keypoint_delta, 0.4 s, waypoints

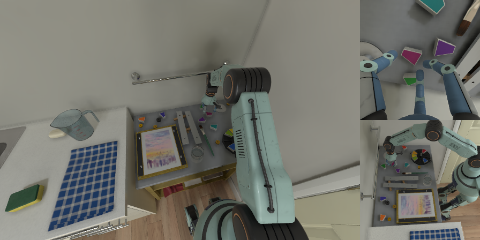R 187 646 612, 0 100 1, -100 0 0, 44, tips 0 -60 147, 13 8 147, -13 8 146. Base. Camera 700, 0 78 63, 100 0 0

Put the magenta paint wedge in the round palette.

R501527499496499501505499500t500500500i499499500m501499500
